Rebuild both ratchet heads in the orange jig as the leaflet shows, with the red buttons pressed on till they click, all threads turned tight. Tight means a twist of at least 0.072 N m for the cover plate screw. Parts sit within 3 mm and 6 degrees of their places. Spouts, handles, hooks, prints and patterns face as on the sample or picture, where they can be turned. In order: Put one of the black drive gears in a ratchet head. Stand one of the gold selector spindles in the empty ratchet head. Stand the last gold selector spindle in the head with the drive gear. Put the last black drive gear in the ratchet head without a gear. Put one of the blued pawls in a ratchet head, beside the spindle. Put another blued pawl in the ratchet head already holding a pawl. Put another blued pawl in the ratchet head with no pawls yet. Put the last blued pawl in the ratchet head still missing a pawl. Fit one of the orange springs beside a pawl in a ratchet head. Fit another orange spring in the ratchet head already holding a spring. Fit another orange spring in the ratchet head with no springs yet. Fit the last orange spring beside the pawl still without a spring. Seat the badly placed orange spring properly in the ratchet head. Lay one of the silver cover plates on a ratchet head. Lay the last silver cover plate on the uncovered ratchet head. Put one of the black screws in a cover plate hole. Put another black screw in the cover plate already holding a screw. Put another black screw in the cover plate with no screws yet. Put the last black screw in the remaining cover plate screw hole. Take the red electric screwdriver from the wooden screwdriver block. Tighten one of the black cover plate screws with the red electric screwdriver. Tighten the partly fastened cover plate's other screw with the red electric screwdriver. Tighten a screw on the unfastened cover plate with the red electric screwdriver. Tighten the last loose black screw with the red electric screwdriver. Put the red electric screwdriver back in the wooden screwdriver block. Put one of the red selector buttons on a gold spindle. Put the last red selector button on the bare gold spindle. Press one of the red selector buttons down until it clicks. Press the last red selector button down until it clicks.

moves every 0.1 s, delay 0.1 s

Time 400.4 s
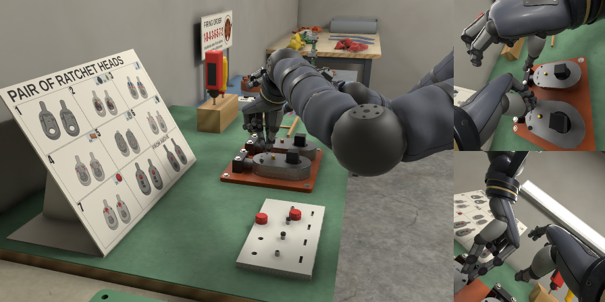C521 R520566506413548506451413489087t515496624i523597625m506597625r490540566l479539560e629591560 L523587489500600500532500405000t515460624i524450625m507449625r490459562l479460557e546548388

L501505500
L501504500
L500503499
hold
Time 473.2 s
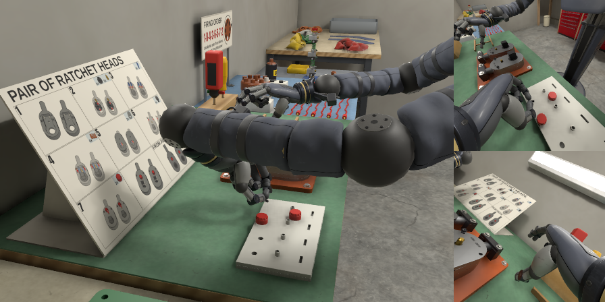C521 R517584534432572485430430485087t515496624i523597625m506597625r490540566l479539560e637569584 L517595435544587477454500411000t517464606i519446609m506456568r490459561l479460555e547550385

R499499500504509490500 L501497506502500502500
R499500500505511487500 L503494514504500505500
R500500500506511486500 L505490524506499508500
R500500500506512486500 L507486530508499509500
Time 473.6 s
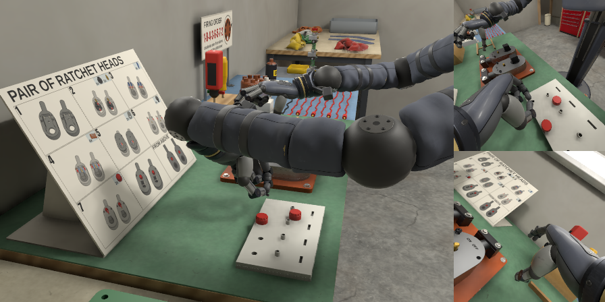C521 R517585535446584502416447493087t515496624i523597625m506597625r490540566l479539560e630564584 L518591444537592483455502411000t517464606i519446609m506456568r490459561l479460555e548550383

R499500500505512486500 L507485532509500510500
R499501501505512486500 L507485533509500511500e500497496
R499501501506513486500 L507486533509499511500
R498501501506513486500e469492486 L507486533509499511500i501503497
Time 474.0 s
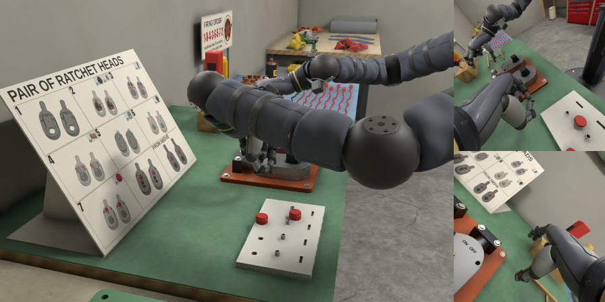C521 R517586536464592516407463504087t515496624i523597625m506597625r490540566l479539560e619563580 L521586456523597494454505411000t517464606i519446609m506456568r490459561l479460555e548549382

R498500501506512486500 L507486533509499511500m500500499
R498501501506512486500 L507489533509499510500t501497499i501504498r500500499l500500499
R498501501506512486500 L507493534510500511500
R498501501506513486500 L507497534509500511500
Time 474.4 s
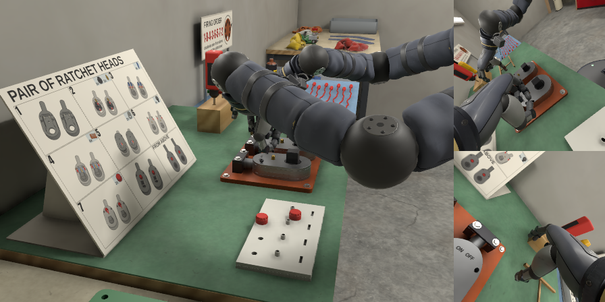C521 R517586537487595528404482519087t515496624i523597625m506597625r490540566l479539560e606559573 L523581471507599507454510412000t518464606i519446609m506456568r490459560l478460554e548550384

R498501502506513486500 L507500533509499511500
R498501502506512486500 L508501532509499511500e500506506
R498501502506512486500 L508500533509500511500e500505507
R498502501506512486500 L507501533509500511500e500507509
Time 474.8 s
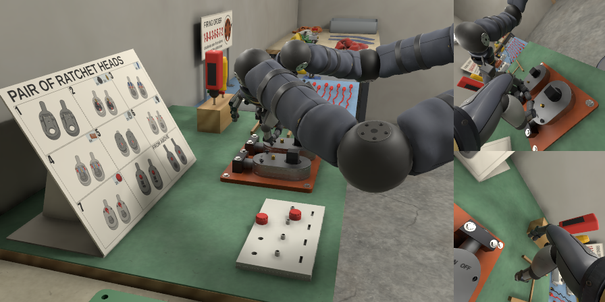C521 R518586538513592536407499536087t515496624i523597625m506597625r490540566l479539560e595555563 L525581486491598520452513413000t518464606i519446609m506456567r490459560l478460554e548553387

R498503502506512486500 L507503533509500510500e501509510
R498502502506512486500 L507506533509499510500
R498502502505512487500 L507507533510499511500
R498503502505512487500 L508509533510500511500
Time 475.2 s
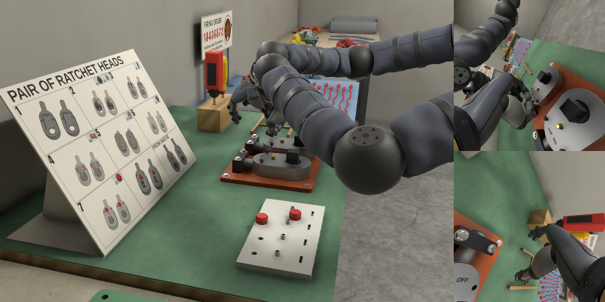C521 R518587539539584538417514553087t515496624i523597625m506597625r490540566l479539560e586551552 L528583501476591533451518415000t518464606i519446609m506456567r490459560l478460554e548557392

R498502503506512487500 L508510533509500511500
R498502503506511487500 L506510531508499511500
R499502503505510489500 L505509527507499509500
R500502501503507493500 L504506518505500506500
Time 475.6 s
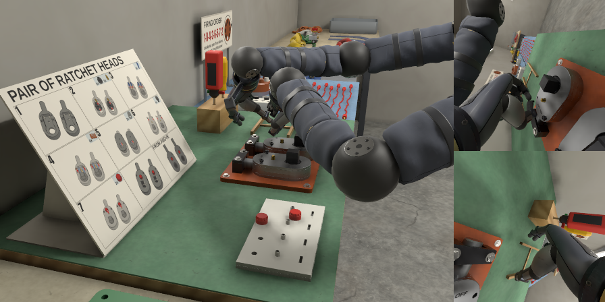C521 R518588540560571536431524568087t515496624i523597625m506597625r490540566l479539560e579547538 L530587515463582543449520417000t518464606i519446609m506456567r490459560l478460554e550563399

R500501501502504496500 L503503509503500504500
L501501504
hold
L500500500
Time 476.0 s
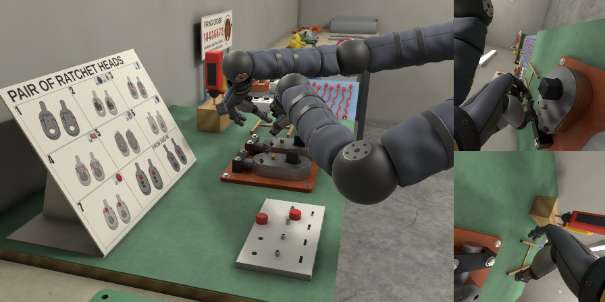C521 R518588540564568535434526571087t515496624i523597625m506597625r490540566l479539560e578546535 L530588518460580545448520417000t518464606i519446609m506456567r490459560l478460554e550564400

hold
hold
L500500499501501502500
L500501499503502503500
L501502499504504505500
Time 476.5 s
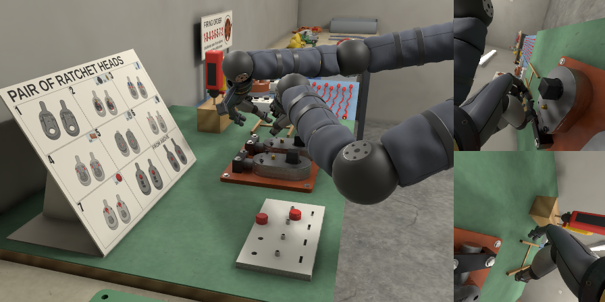C521 R518588540564569535434526571087t515496624i523597625m506597625r490540566l479539560e578546535 L530588518459578547446521418000t518464606i519446609m506456567r490459560l478460554e551565400

L501502499505505507500
L501503498505505508500
L501503498506505508500
L501503499506505508500
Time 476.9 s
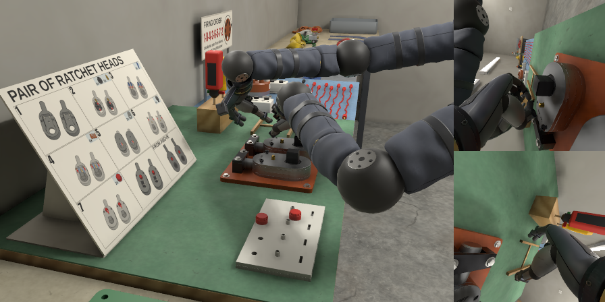C521 R518588540564569535434526571087t515496624i523597625m506597625r490540566l479539560e578546535 L531589517454569556438520424000t518464606i519446609m506456567r490459560l478460554e552568396

L501502499505505508500
L501502499504505506500
L500502500503503504500
L500501500502501502500
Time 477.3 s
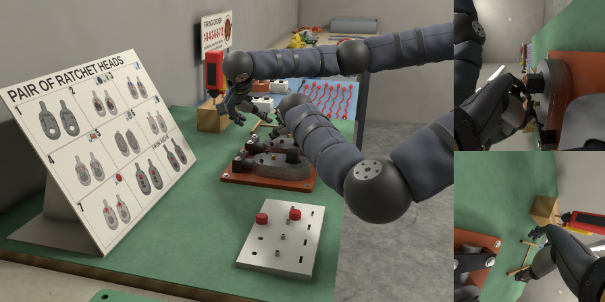C521 R518588540564569535434526571087t515496624i523597625m506597625r490540566l479539560e578546535 L531589517452561563432519429000t518464606i519446609m506456567r490459560l478460554e554570395

hold
hold
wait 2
L500501500
hold
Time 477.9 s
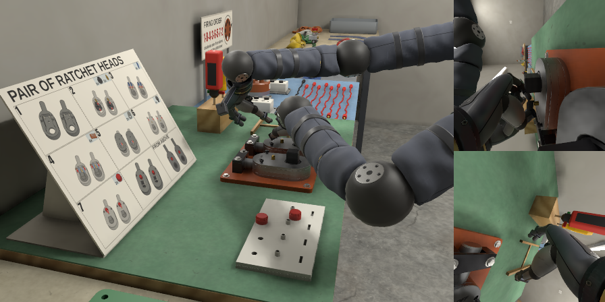C521 R518588540564569535434526571087t515496624i523597625m506597625r490540566l479539560e578546535 L531590517452560564432519430000t518464606i519446609m506456567r490459560l478460554e554570394

L500501500
L500502500
L500503500
hold
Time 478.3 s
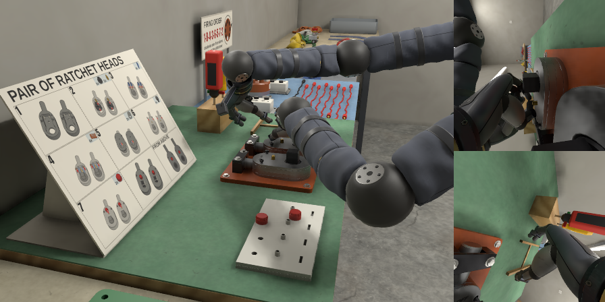C521 R518588540564569535434526571087t515496624i523597625m506597625r490540566l479539560e578546535 L531591517452560564431519430000t518464606i519446609m506456567r490459560l478460554e555571394

L500502500
hold
Lt499498500m500500501r500500501l500500501
hold
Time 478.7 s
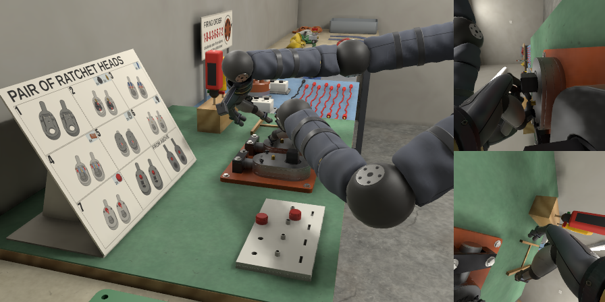C521 R518588540564569535434525571087t515496624i523597625m506597625r490540566l479539560e578546535 L531591517452560564431519430000t518464606i519446609m506456568r490459560l478460554e555571394

hold
Lt500499500i500502499
Lt501500500i500501500m500500499r500500499l500500499
Lt501501500i500498500
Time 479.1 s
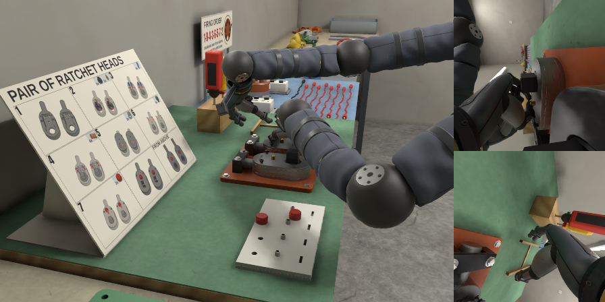C521 R518588540564569535434526571087t515496624i523597625m506597625r490540566l479539560e578546535 L531591517452560564431519430000t517464606i519446609m506456568r490459561l478460555e555571394

Lt501503500i500497499
Lt501505500i500496499
Lt501505501i500496500
Lt501505501
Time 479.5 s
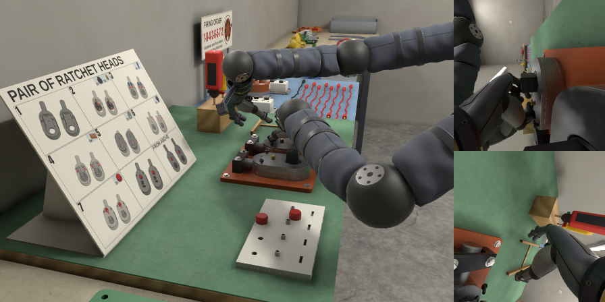C521 R518588540564569535434525571087t515496624i523597625m506597625r490540566l479539560e578546535 L531591517452560564431519430003t517467606i519442608m507457567r490459560l478460554e555571394

hold
Lt501503500
hold
L500500500
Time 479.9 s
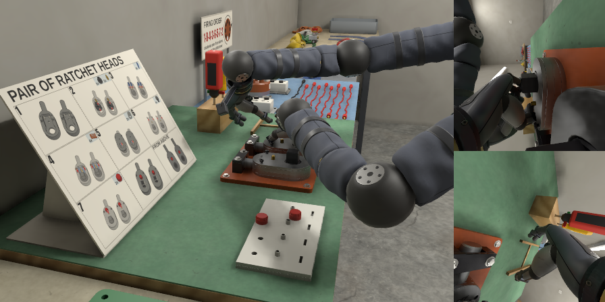C521 R518588540564569535434525571087t515496624i523597625m506597625r490540566l479539560e578546535 L531591517452560564431519430006t517470605i519441609m507457567r490459560l478460554e555571395

L500499500t501502501
L500496500
L500491500
L500488500t500499501i499497500m500500502r500500501l500500501
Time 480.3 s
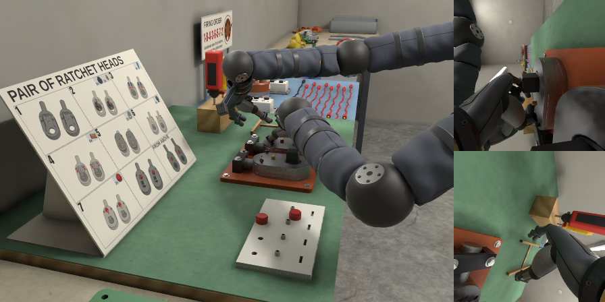C521 R518588540564569535434526571087t515496624i523597625m506597625r490540566l479539560e578546535 L531588517452560564431519430008t518472606i519441609m507457567r490459560l478460554e554570394

L500488500t500496499i499498499m500500504r500501503l500500502
L500490500t499496499m500500505r500501505l500500503e495492500
L500493500t500497500m500500504
hold
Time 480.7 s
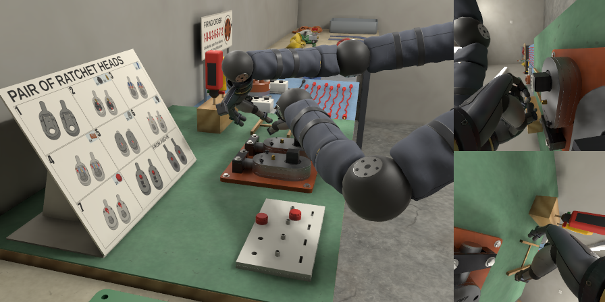C521 R518588540564569535434526571087t515496624i523597625m506597625r490540566l479539560e578546535 L531585517452560563432519430005t518467606i518438608m507457573r490460565l478460557e553567394

Lm500500502r500500502l501501503
hold
Ll500500501
Ll500500501
L500498500t500501500
L501496499
L501492497
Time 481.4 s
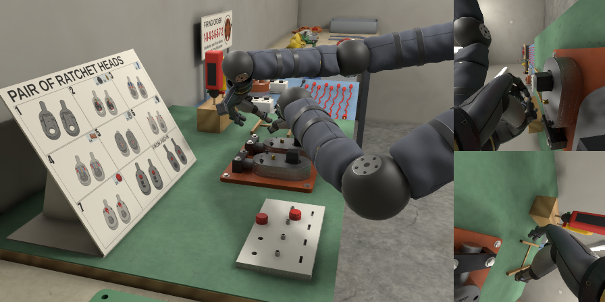C521 R518588540564569535434526571087t515496624i523597625m506597625r490540566l479539560e578546535 L531584517452560564431519430005t518467607i518438608m507457574r490460566l478461560e552567394

L501488495
L501488495
L501491497
L500495498499500500500
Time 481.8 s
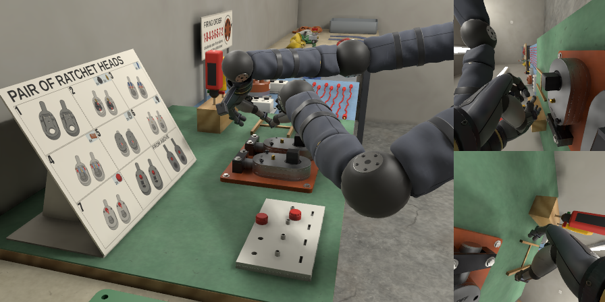C521 R518588540564569535434526571087t515496624i523597625m506597625r490540566l479539560e578546535 L531580515452560564431519430005t518468607i518438608m507457574r490460566l479461560e552565392

L500498498499499499500
L500498496497498495500
L501496492494496491500
L501493490493493488500
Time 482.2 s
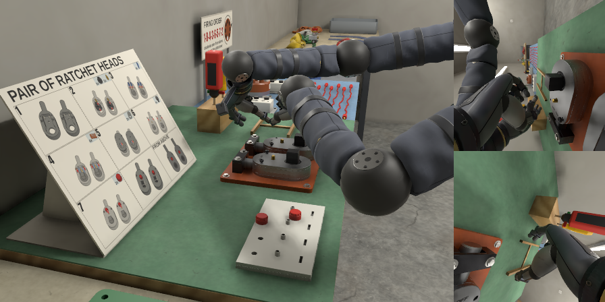C521 R518588540564569535434526571087t515496624i523597625m506597625r490540566l479539560e578546535 L531579514453565560434520428005t518468607i518438608m507457574r490460566l479461560e551563392

L501493489492492486500
L501492488491492485500
L500492488490492485500
L500492488490492485500
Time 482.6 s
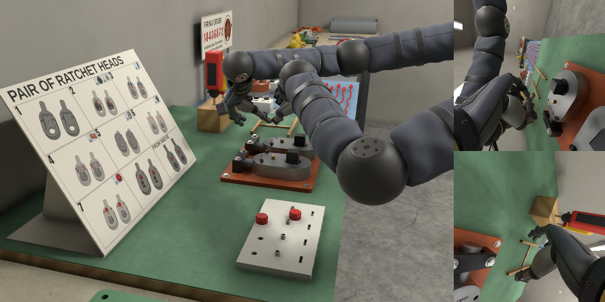C521 R518588540564569535434526571087t515496624i523597625m506597625r490540566l479539560e578546535 L532576508462580546447523418005t518468607i518438608m507457574r490460566l479461560e548558391

L500493488491492485500
L500493488491492485500
L500493488491492485500
L500494488491492485500
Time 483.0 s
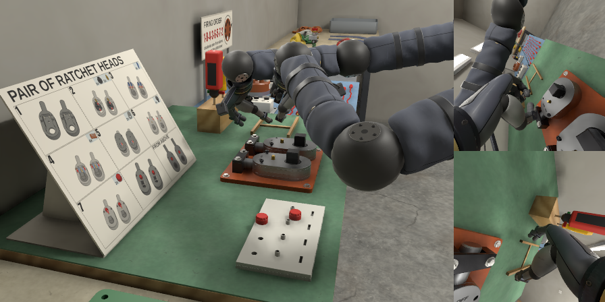C521 R518588540564569535434526571087t515496624i523597625m506597625r490540566l479539560e578546535 L532574502477592531463521410005t518468607i518438608m507457574r490460566l479461560e546553392

L500494488491492485500
L500494488490492484500
L500493488490492485500e496486502
L500494488491492485500e496486502
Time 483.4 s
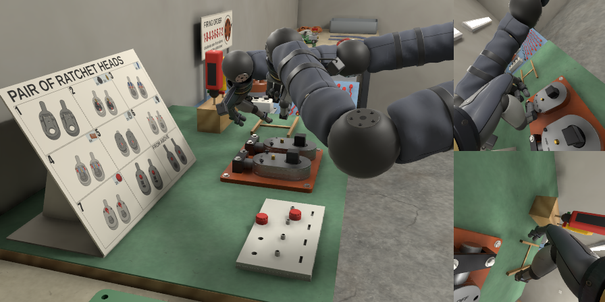C521 R518588540564569535434526571087t515496624i523597625m506597625r490540566l479539560e578546535 L533571497497599516478515403005t518468607i518438608m507457574r490460566l479461560e545548393

L499494488491492485500
L499495488491493485500
L500495489492493487500
L500496492494495490500
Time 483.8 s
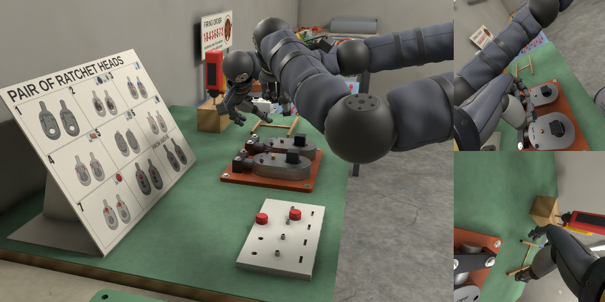C521 R518588540564569535434526571087t515496624i523597625m506597625r490540566l479539560e578546535 L534569491518598503491505400005t518468607i518438608m507457574r490460566l479461560e544544393

L500497495496497494500
L500499498498498497500
L500500499
hold
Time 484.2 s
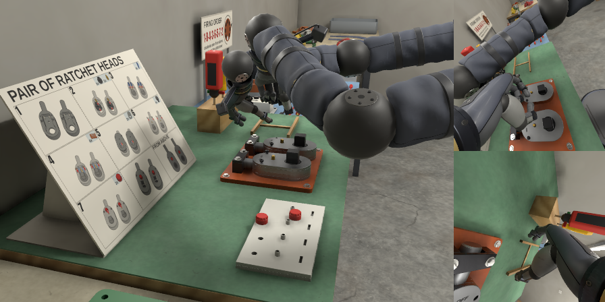C521 R518588540564569535434526571087t515496624i523597625m506597625r490540566l479539560e578546535 L534568489526597499497500400005t518468607i518438608m507457574r490460566l479461560e544543393

hold
hold
R501499500499499500500t500509500i500490500m500492500
R501498500498497500500t500513500i500487500m500488500
R503495501496492501500t499509500i500493500m500493500
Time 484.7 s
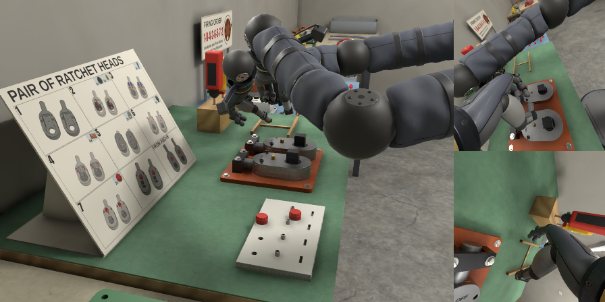C521 R518588540563569535433526569072t516503624i523589625m506590625r490540566l479539560e579546536 L534568489526597499497500400005t518468607i518438608m507457574r490460566l479461560e544543393

R505493502494488501500t500505500i500498500m500497500l500500499
R507491503492485501500t500503500i500498500m500497500l501500500e512499533
R507490503491484501500t500503500m500498500l500500499e514493535
R507489503491483502500t500507500i500495500m500496499r500500498l500500498e514494533
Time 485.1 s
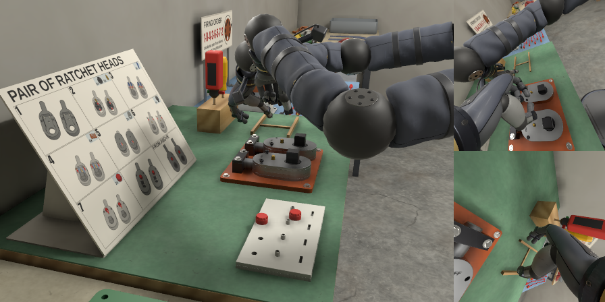C521 R520584542554574540419531550062t515509624i523585625m506586625r490540566l479539559e583546549 L534568489526597499497500400005t518468607i518438608m507457574r490460566l479461560e544543393

R507490502490483501500t500502500i500498500m500499500r500500501l500500501e515497529
R507491502491485501500t500499500i501500500r500500501l500500501
R506491502492487501500i500501500
R504494501495491501500i500501500
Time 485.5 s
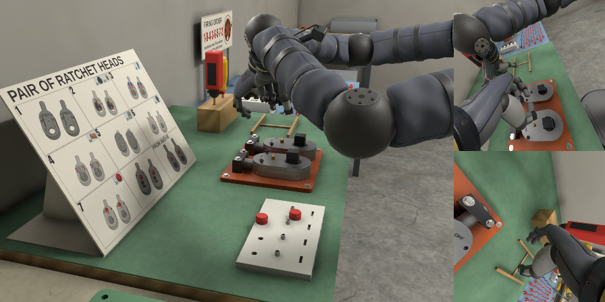C521 R523581542543580541410534526059t515510624i524584625m506585625r490540566l479539560e590545560 L534568489526597499497500400005t518468607i518438608m507457574r490460566l479461560e544543393

R502497501497495500500t500504500i500495500m500496500
R501500500498497500500t500512500i500488500m500488500
R501500499498497500500t500512500i500488500m500488500
R502499497496493501500t500511500i500488500m500488500
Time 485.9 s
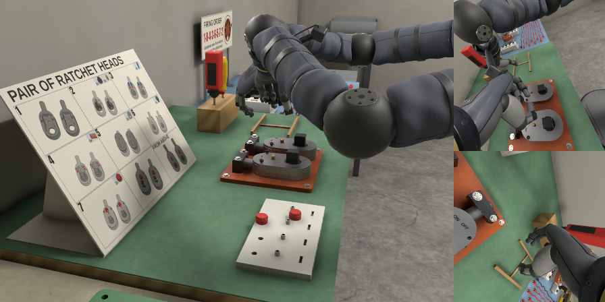C521 R523580542539582541408535517038t515520624i524572625m506573625r490540566l479539560e591545563 L534568489526597499497500400005t518468607i518438608m507457574r490460566l479461560e544543393

R504499496494489501500t500510500i500490500m500489500
R505499495493487501500t500508500i500496500m500495500
R505500494492485501500t500503500i500497500m500496500
R505500493491484502500
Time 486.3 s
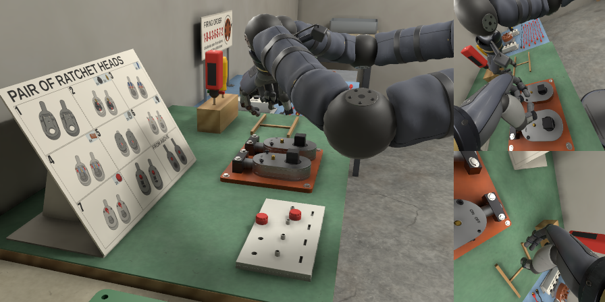C521 R524580540530587539406534497023t515528625i524566625m506566625r490540566l479539560e596547567 L534568489526597499497500400005t518468607i518438608m507457574r490460566l479461560e544543393

R506500494491484502500t500504499i500496500m500496499r500500498l500500499
R506499494491484501500t500502500i500499500m500499500r499500500l501500500
R505499494491484501500t500506499i499498500m500497499r500500498l500500499
R505500495491485501500t500499500i500501500m500501500r500500501l500500501
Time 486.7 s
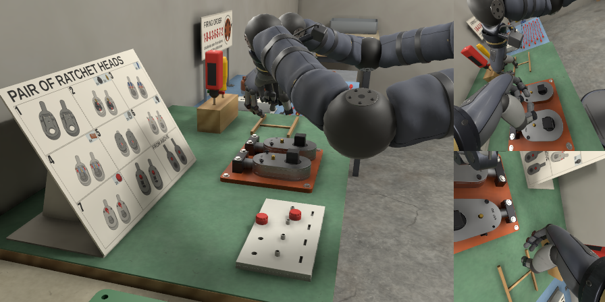C521 R526580537519592533409530470018t515531624i524563625m506563625r490540565l479539559e601550572 L534568489526597499497500400005t518468607i518438608m507457574r490460566l479461560e544543393

R505501495491485501500
R505500494491484502500
R506500494491484502500
R506499495491484501500
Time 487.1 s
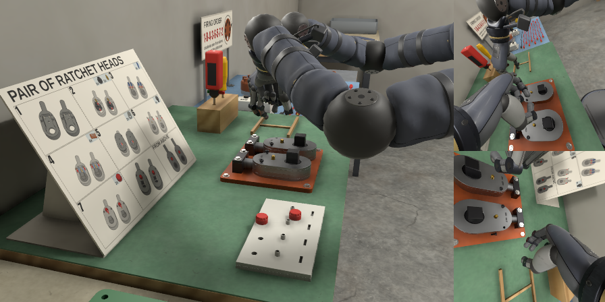C521 R528580534509597523420521444020t515529624i524564625m506564625r490540566l478539560e606552576 L534568489526597499497500400005t518468607i518438608m507457574r490460566l479461560e544543393

R505500495491484501500
R504500495491484501500
R505501494492484501500
R505500494492485502500
